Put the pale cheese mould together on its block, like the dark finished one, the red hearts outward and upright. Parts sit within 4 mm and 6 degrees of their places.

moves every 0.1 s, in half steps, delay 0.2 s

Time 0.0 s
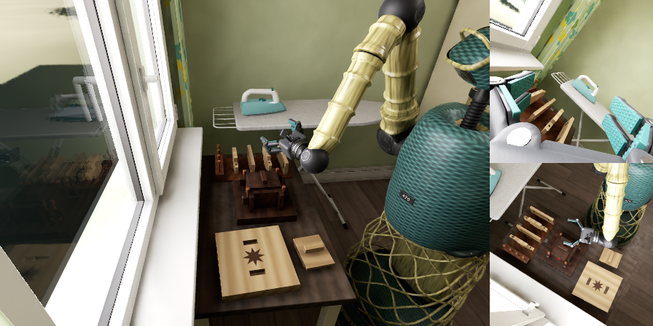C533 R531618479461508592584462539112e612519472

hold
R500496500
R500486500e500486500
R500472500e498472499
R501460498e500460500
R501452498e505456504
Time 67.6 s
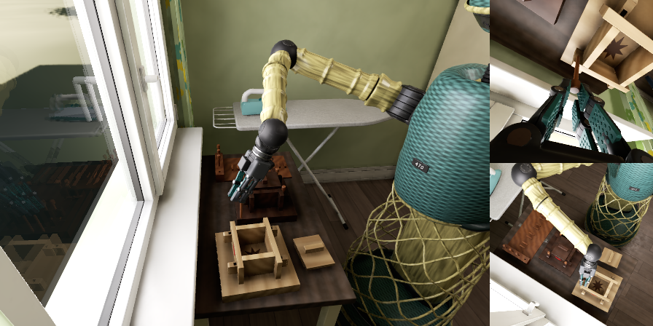C533 R497644419454587482537500407015e543565547

R572488424e488482426
R575488424500498500500e489486424
R572496427e492486421
R570506430e493490420
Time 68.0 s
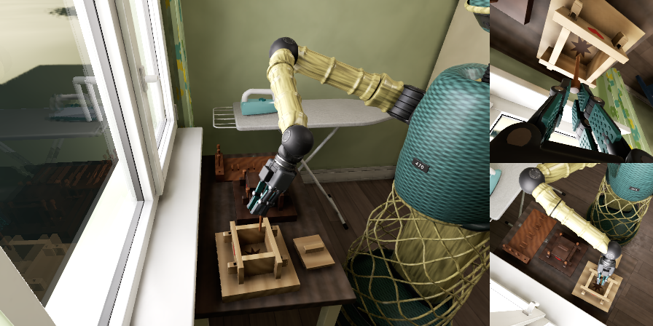C533 R512642402454587481538500408015e540560531

R555516444e493500432
R532526467e494510455
R514522488e494512481
R504512498e498508493
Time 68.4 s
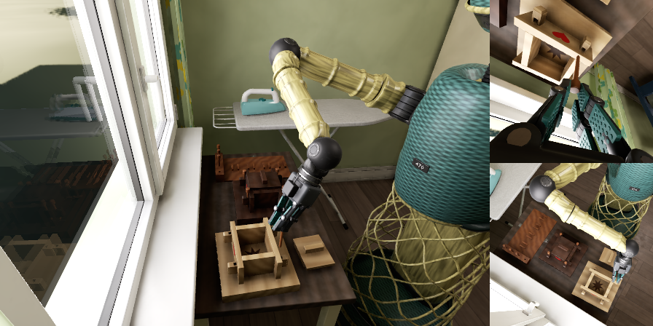C533 R526644388454587481539500408015e538558514

Re500502500
hold
hold
hold
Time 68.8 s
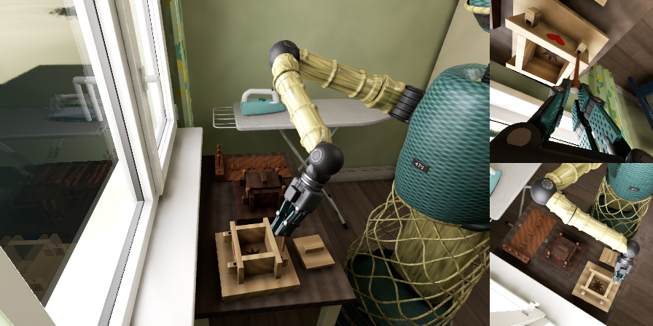C533 R527646387454587480539499408015e537559512

hold
R499500502
hold
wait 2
R498506499500502500500
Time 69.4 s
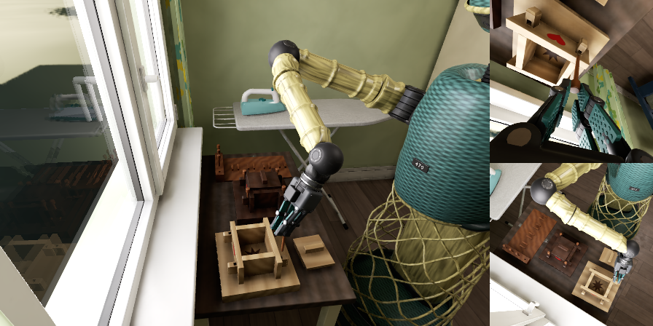C533 R527646388455587480539499408015e537559512

R497512498497504500500
R497518498
R498520499
R500518500
R500516500
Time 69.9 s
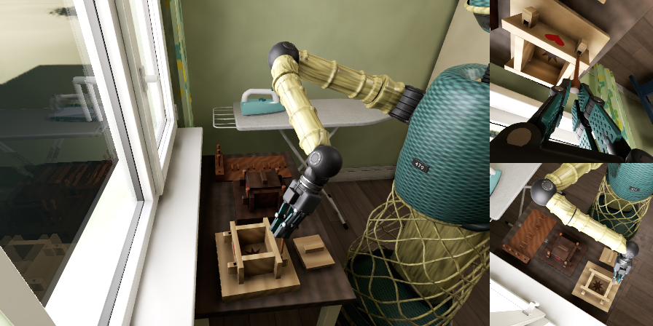C533 R526649387454587480537498407015e537561512

R500516500
R500518500e494518501
R501526498
R500534500
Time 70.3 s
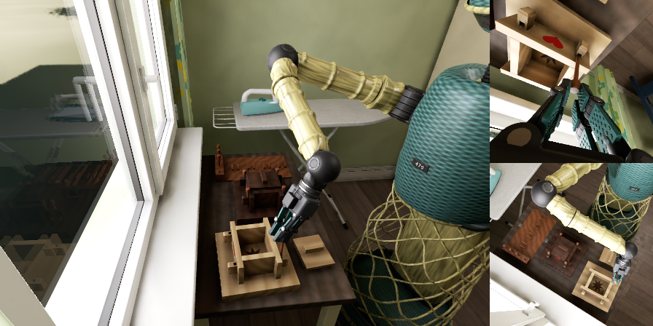C533 R526653387454587480537498407015e536563511

R500538500
R501540498
R501536498
R500528500
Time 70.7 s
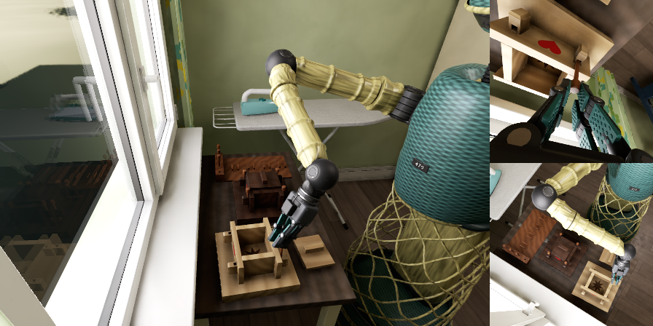C533 R526660387454587480537498407015e535567510

R502520501
R502512501
R500506500
hold
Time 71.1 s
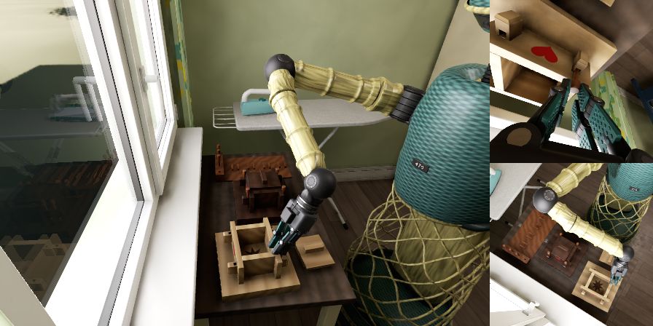C533 R526666387454587480537498407015e534570508

hold
R501500498500500500525
hold
hold
